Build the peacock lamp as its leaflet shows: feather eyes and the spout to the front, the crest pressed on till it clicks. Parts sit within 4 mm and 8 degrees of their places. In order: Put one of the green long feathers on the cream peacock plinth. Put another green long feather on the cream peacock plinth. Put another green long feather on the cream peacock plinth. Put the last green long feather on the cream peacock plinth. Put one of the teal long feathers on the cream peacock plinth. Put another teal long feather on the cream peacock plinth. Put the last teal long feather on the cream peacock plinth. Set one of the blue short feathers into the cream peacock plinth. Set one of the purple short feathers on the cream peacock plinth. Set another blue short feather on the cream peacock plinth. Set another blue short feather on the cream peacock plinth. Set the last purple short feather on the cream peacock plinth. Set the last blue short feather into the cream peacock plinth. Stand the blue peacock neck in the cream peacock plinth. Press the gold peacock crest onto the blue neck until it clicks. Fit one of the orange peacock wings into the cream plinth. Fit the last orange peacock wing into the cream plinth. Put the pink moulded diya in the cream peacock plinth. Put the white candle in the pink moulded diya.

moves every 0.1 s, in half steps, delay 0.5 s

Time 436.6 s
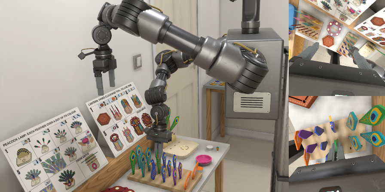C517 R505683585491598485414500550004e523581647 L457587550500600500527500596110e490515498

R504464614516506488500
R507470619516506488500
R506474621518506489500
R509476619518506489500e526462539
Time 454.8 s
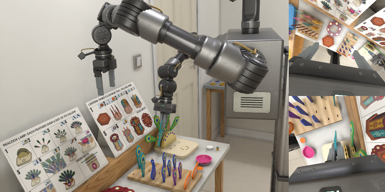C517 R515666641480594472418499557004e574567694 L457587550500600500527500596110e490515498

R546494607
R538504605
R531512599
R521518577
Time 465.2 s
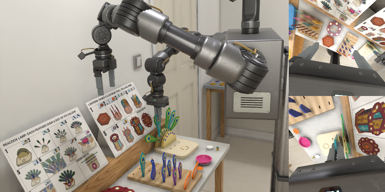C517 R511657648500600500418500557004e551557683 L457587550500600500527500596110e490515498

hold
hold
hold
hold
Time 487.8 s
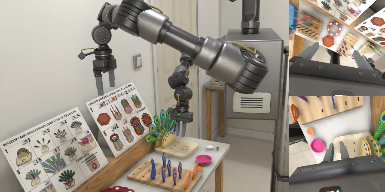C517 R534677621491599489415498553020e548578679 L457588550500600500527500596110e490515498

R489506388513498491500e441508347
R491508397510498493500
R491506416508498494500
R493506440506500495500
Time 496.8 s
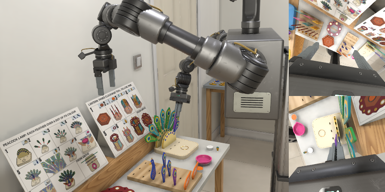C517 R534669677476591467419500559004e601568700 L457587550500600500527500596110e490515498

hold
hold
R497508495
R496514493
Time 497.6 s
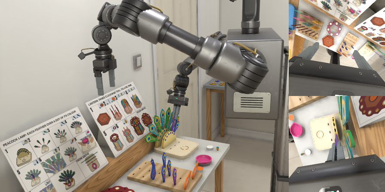C517 R533672676476591467419500558004e598569700 L457587550500600500527500596110e490515498

hold
R500500500
hold
hold
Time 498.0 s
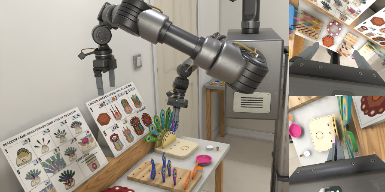C517 R532675675476591467419500558004e596570699 L457587550500600500527500596110e490515498

R507472506
R511446505502500499500
R503442470507498496500e505470504
R488462426513496491500
R475486395515496490500
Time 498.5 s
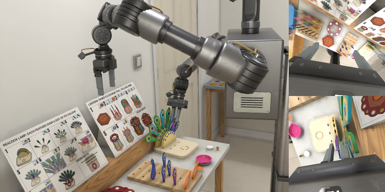C517 R532675675476591467419500558020e596571699 L457587550500600500527500596110e490515498

R469504387515496490500
R469518387515496490500
R470526391513496491500
R468528388510496493500e369520451
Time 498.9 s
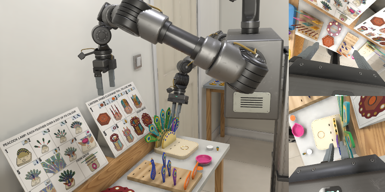C517 R532666670479593471418499557020e597566700 L458587550500600500527500596110e490515498

R468528388510496493500
R468526388512496493500
R468524388512496493500
R468522388511496491500
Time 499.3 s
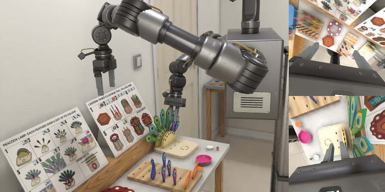C517 R526668648486597480417499555020e577569695 L457588550500600500527500596110e490515498

R470520391513496491500e379518387
R471522393514496489500e388516377
R475522401514496489500e405516376
R481518417511498491500
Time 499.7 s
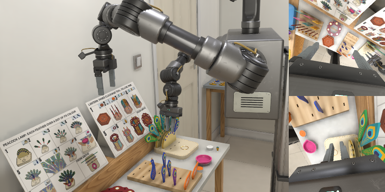C517 R521673629490599487415499553020e551574682 L457587550500600500527500596110e490515498

R488514442510498495500
R494508471
hold
R500500500
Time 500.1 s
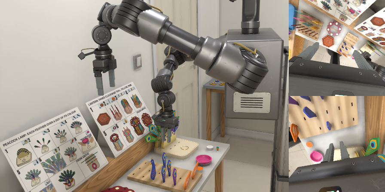C517 R514678606498600496414500551020e530577659 L457587550500600500527500596110e490515498

hold
hold
hold
hold
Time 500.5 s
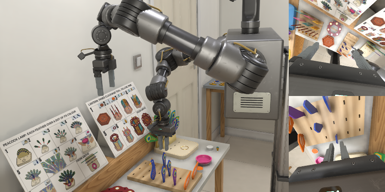C517 R512680598501600500413500550020e524579649 L457588549500600500527500596110e490515498

hold
hold
hold
R499520502
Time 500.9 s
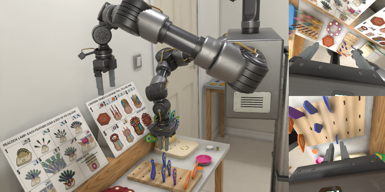C517 R512680598500600500413500550020e524579649 L457588550500600500527500596110e490515498

R499540502
R501550502
R500540500
R500524500
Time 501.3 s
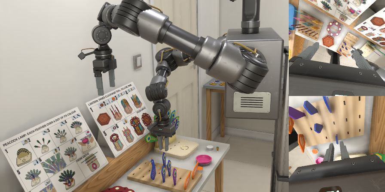C517 R512680598500600500413500550020e524579649 L457587550500600500527500596110e490515498

R500508500499500502500
hold
R502500501500500500480
hold
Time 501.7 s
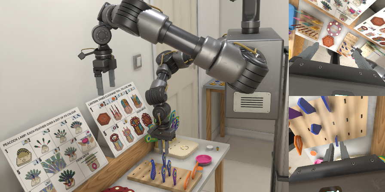C517 R512688598501600500413500550020e525585648 L457587550500600500527500596110e490515498

hold
hold
hold
hold
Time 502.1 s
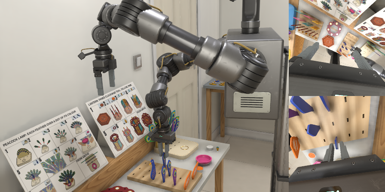C517 R512689598500600500413500550014e525586648 L457587550500600500527500596110e490515498

R501474498
R501450502
R505436524498502501500e507448540
R513442554495504503500e528448569
R521448585493504504500
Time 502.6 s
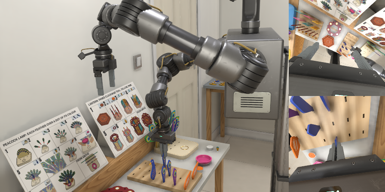C517 R512689598500600500413500550004e525586648 L457587550500600500527500596110e490515498

R527456606493504504500
R528466617493506504500
R528472617493506504500
R529474615493506504500e609472597
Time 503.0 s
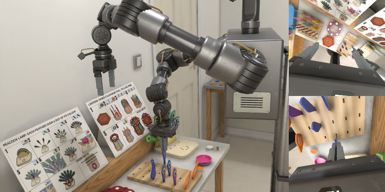C517 R513679603499600499414500551004e527578654 L457588549500600500527500596110e490515498

R529476615493504504500e614468588
R531476615494504505500
R530476617494504505500
R529476613494506505500
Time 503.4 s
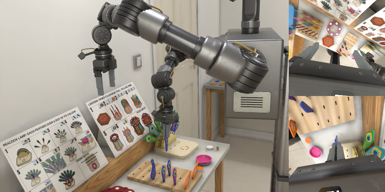C517 R518672624496600494416500554004e544571676 L457587550500600500527500596110e490515498

R527476608494504505500
R523480584495504503500
R517486561
R509492532
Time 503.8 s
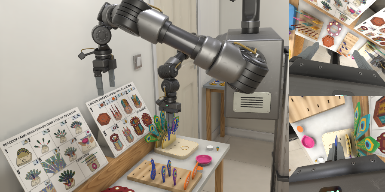C517 R524667647493599489417500556004e566566691 L457587550500600500527500596110e490515498

hold
hold
hold
hold
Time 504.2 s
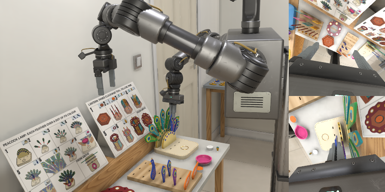C517 R529663664490598486419500559004e583564698 L458587550500600500527500596110e490515498

hold
hold
R500500500
hold
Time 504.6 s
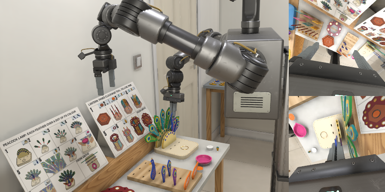C517 R529662666490599486419500559004e584564698 L457587550500600500527500596110e490515498

hold
R490506507
R480512513e476498495
R480518511502500501500
R489518503
R496516499
R499514498
hold
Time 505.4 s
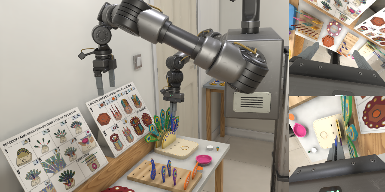C517 R528663666490599486419500559004e582564697 L457587550500600500527500596110e490515498

hold
hold
R499508498
R499516498
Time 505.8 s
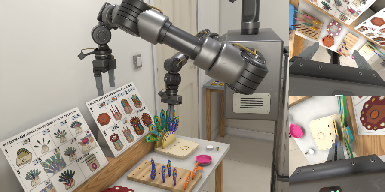C517 R526667667490599487419500559004e580565697 L457587550500600500527500596110e490515498

R499520498
R499516498500500500516
R499510498
hold
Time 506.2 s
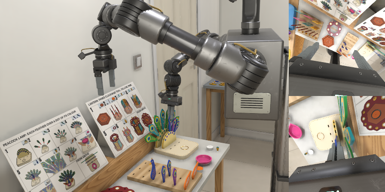C517 R526668667490599487419500559004e580565697 L457587550500600500527500596110e490515498

hold
R500500500
hold
hold
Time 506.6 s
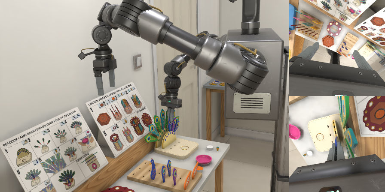C517 R526671667490599487419500559011e578567696 L457587550500600500527500596110e490515498

R504470501
R505444497
R502440465502498499500
R499462425503496497500
R493488398503494497500e433494478
R488508390503494497500e417504469
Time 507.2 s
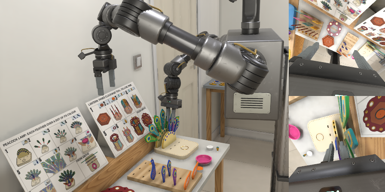C517 R526671667490599487419500559020e579566696 L457587550500600500527500596110e490515498

R489522388503494497500e404514457
R489528388503496497500
R490530391503496497500
R488532390502496499500
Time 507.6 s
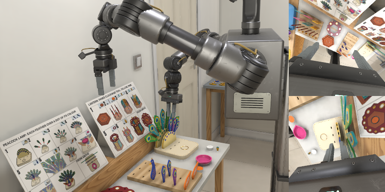C517 R526661658491599488418499557020e574563695 L458587550500600500527500596110e490515498

R488530390502496499500
R488530390
R487526390501498498500e414530410
R488526390501496498500e419528405
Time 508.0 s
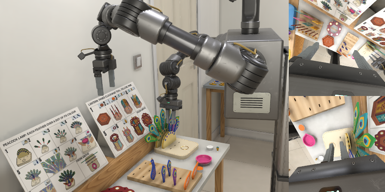C517 R523666637493599490416500555020e555567686 L457588550500600500527500596110e490515498

R489524388e424528396
R489524388502498501500
R487520394502498501500
R489522401
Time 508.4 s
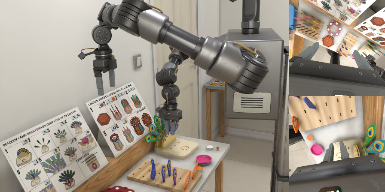C517 R521672615495600492415500553020e538574670 L457587550500600500527500596110e490515498

R492518422501498498500
R495514446
R496506472
R499502489
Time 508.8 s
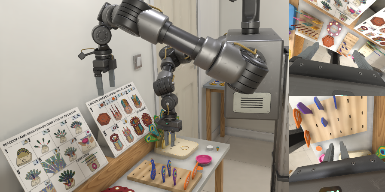C517 R519677594495600493414500551020e525580650 L457587550500600500527500596110e490515498

hold
hold
hold
hold
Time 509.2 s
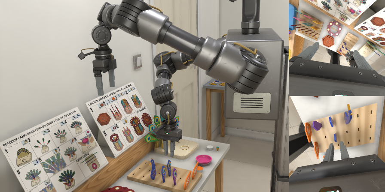C517 R517680580497600494414500550020e520584639 L457587550500600500527500596110e490515498

hold
hold
R500522500
R499542498
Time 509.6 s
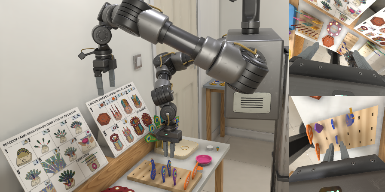C517 R517680579496600493414500550020e520584639 L457587550500600500527500596110e490515498

R499550496e504530487
R497538497e503520488
R499522498
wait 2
R500500500502500501480
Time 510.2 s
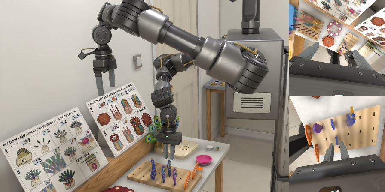C517 R517685579497600493414500550020e521588638 L457587550500600500527500596110e490515498

hold
R500500500
hold
hold
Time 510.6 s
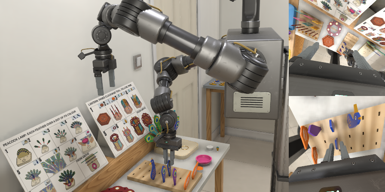C517 R517689579497600493413500550020e521590637 L457587550500600500527500596110e490515498

hold
hold
hold
R500476500
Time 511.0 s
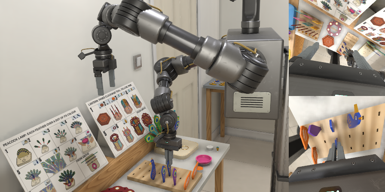C517 R517689579496600494413500550004e521590636 L457588550500600500527500596110e490515498

R501454504
R502440521
R504444545
R505452574503502497500
R507460598
R507468612506504495500e537456586
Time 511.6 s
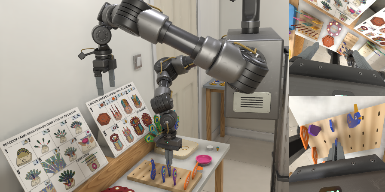C517 R517686579496600494413500550004e521587637 L457588550500600500527500596110e490515498

R506472614506504495500e542456583
R506476614507504496500e546460578
R506478614507504496500e553468576
R506480614508506494500e554470570
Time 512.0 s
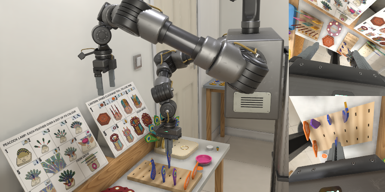C517 R517676589497600495414500551004e524579649 L457587550500600500527500596110e490515498

R507480617508506494500e553466561
R507478617508506494500
R506476614507504496500
R505476610507504496500
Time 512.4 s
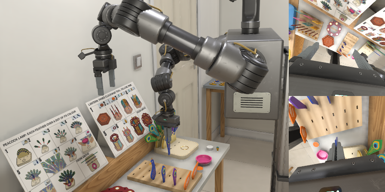C517 R518671611499600499415500553004e533571665 L457587550500600500527500596110e490515498

R506478602507504496500
R505484583507504496500
R504488557505504497500
R502494530504502499500
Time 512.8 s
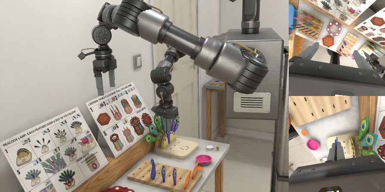C517 R520666636503600504417501556004e544564677 L457587550500600500527500596110e490515498

hold
hold
hold
R500500500
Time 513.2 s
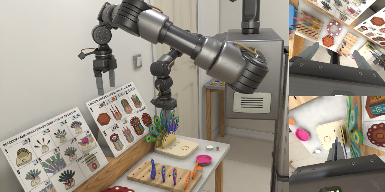C517 R521663652506600508419500558004e552561684 L457587550500600500527500596110e490515498

hold
hold
hold
hold
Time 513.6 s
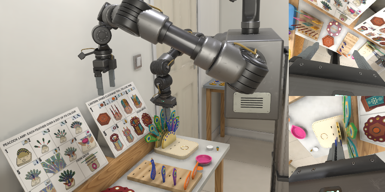C517 R521662654506599509419500559004e553561684 L457587550500600500527500596110e490515498

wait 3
R491506508
R483512514
R485518514e489504495
R493520508
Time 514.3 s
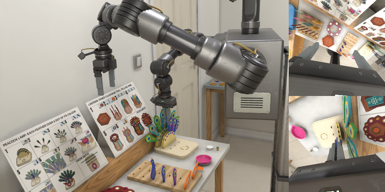C517 R521663654506599509419500559004e553561684 L457587550500600500527500596110e490515498

R501518504
R501512502500500500500
hold
R502502501
hold
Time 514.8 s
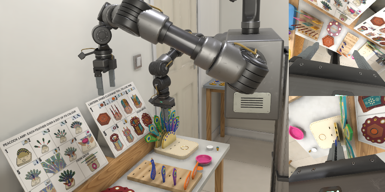C517 R519665657506599509419500559004e552562683 L457588550500600500527500596110e490515498

hold
R500508500
R502516501
R501520502
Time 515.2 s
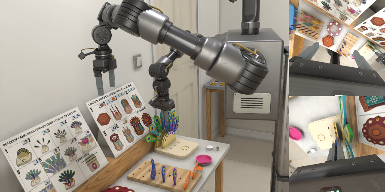C517 R519667657506599509419500559004e552563683 L457587550500600500527500596110e490515498

R501518502500500500516
hold
R502504501
hold
hold
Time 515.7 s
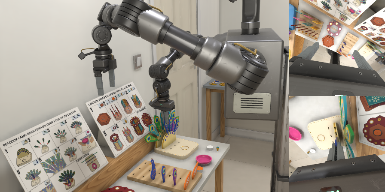C517 R519670657506599509419500559004e551565683 L457587550500600500527500596110e490515498

hold
hold
hold
hold
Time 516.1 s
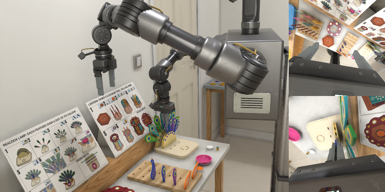C517 R519671658506599509419500559004e551566683 L457587550500600500527500596110e490515498

hold
R498470493
R497444482
R495444446495498503500
R501468411493498504500
R502492386491496503500e456504466
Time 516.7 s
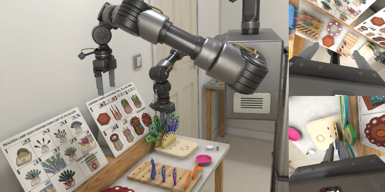C517 R519671658506599509419500559020e551566683 L457587550500600500527500596110e490515498

R502508380491496503500e449512460
R504520380491496503500e445522453
R506524381490498505500
R506524381492498506500
